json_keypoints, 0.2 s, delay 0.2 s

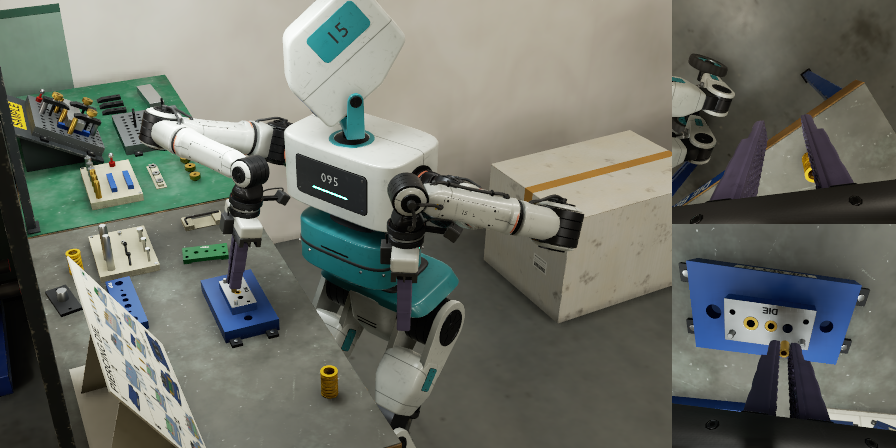R 391 -68 946, 18 -11 -98, 49 87 -1, 11. L 350 350 1018, 0 0 -100, 84 55 1, 39. Base. Camera 1433 1108 1994, -66 -56 -51, -64 77 -2
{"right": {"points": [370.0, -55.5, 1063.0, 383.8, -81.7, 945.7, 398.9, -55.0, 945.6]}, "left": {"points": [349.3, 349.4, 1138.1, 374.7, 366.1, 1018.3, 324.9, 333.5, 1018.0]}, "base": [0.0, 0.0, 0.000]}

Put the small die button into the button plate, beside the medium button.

{"right": {"points": [361.0, -47.6, 1049.7, 377.6, -67.9, 932.1, 387.2, -50.3, 932.2]}, "left": {"points": [349.3, 349.3, 1138.2, 374.8, 365.9, 1018.4, 325.0, 333.3, 1018.0]}, "base": [-0.1, 0.0, 0.000]}
